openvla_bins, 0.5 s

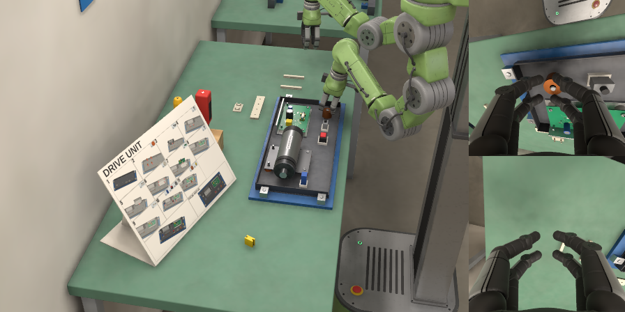R 289 -431 2414, 2 79 61, 8 60 -79, 19, tips 18 -18 146, 18 18 147, -18 17 147, -18 -17 146. L 326 -173 2181, -10 62 78, -37 70 -61, 12, tips 22 15 147, 18 -13 146, -18 -14 146, -18 14 147. Base. Camera 1246, -2 -79 -61

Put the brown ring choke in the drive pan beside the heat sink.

128 128 128 128 128 128 39 128 128 128 128 128 128 128 128 128 128 128 128 128 129 128 128 128 128 48 129 135 129 128 121 129 128 121 129 128 135 129 128 128 128
